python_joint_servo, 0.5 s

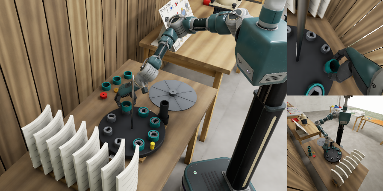R joints 53 53 -84 100 24 -59 79, 550 -216 794, 0 -1 -100, 98 -20 1, 45, tips 16 13 124, 24 73 125, 6 73 126, -10 42 56, -22 42 51. Torso joints 733. Base. Camera 754 883 1801, -20 -74 -64, -97 22 4
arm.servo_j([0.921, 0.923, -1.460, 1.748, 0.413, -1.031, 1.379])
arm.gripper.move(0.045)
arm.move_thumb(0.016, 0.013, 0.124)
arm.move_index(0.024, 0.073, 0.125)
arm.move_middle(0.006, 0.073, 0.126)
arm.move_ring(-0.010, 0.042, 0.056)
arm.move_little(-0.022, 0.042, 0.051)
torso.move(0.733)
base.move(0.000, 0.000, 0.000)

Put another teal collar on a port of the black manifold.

arm.servo_j([0.918, 0.899, -1.467, 1.720, 0.404, -1.046, 1.370])
arm.gripper.move(0.030)
arm.move_thumb(0.016, 0.032, 0.121)
arm.move_index(0.023, 0.064, 0.123)
arm.move_middle(0.006, 0.063, 0.123)
arm.move_ring(-0.011, 0.042, 0.057)
arm.move_little(-0.021, 0.042, 0.051)
